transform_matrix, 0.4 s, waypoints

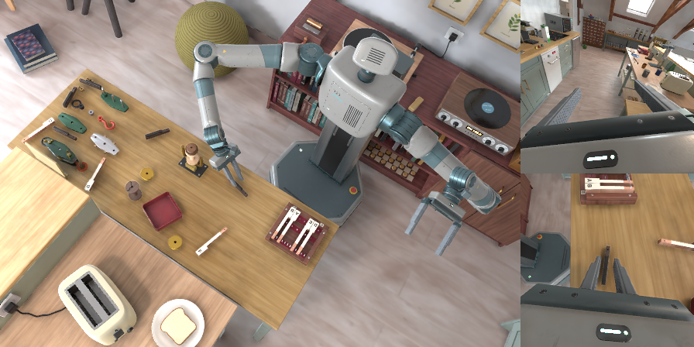R 572 -186 70, 5 57 -82, 100 -9 0, 30. L 450 535 450, 94 12 -32, 23 -91 35, 128. Base. Camera 1235 297 1945, -37 -21 -91, -64 76 8
right matrix: 0.074 0.996 0.049 0.572 0.818 -0.088 0.568 -0.186 0.570 -0.002 -0.822 0.070; gripper: 0.030
left matrix: 0.247 0.234 0.940 0.450 0.403 -0.907 0.120 0.535 0.881 0.349 -0.319 0.450; gripper: 0.128
base: 0.000 0.000 0.000

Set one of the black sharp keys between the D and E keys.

right matrix: 0.074 0.996 0.050 0.571 0.818 -0.089 0.569 -0.187 0.571 -0.001 -0.821 0.040
left matrix: 0.247 0.234 0.940 0.450 0.402 -0.908 0.120 0.535 0.882 0.349 -0.318 0.450
